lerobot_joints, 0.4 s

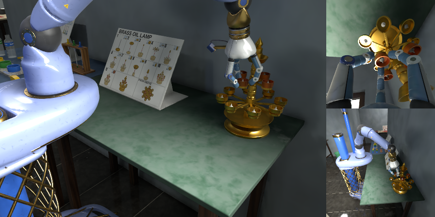R joints 69 46 28 77 -17 50 -22, 449 -464 194, 21 -9 -97, 92 -32 23, 39, tips 0 -25 146, 25 14 146, -24 15 147. Torso joints 588. Base. Camera -359 -763 500, 71 55 -44, 61 -79 0
{"j1.pos": 69.5, "j2.pos": 46.1, "j3.pos": 27.7, "j4.pos": 76.7, "j5.pos": -17.4, "j6.pos": 50.0, "j7.pos": -22.1, "grip.pos": 27, "thumb_x.pos": 0.0, "thumb_y.pos": -24.9, "thumb_z.pos": 145.9, "index_x.pos": 25.2, "index_y.pos": 14.4, "index_z.pos": 146.3, "middle_x.pos": -24.2, "middle_y.pos": 15.0, "middle_z.pos": 146.7, "t1.pos": 588.3, "forward.pos": 0.0, "left.pos": 0.0, "turn_left.pos": 0.0}

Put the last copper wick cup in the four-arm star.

{"j1.pos": 69.5, "j2.pos": 45.9, "j3.pos": 27.8, "j4.pos": 76.5, "j5.pos": -17.3, "j6.pos": 50.3, "j7.pos": -22.2, "grip.pos": 35, "thumb_x.pos": 0.0, "thumb_y.pos": -32.5, "thumb_z.pos": 146.6, "index_x.pos": 28.2, "index_y.pos": 16.7, "index_z.pos": 146.3, "middle_x.pos": -28.2, "middle_y.pos": 17.0, "middle_z.pos": 146.7, "t1.pos": 588.3, "forward.pos": 0.0, "left.pos": 0.0, "turn_left.pos": 0.0}
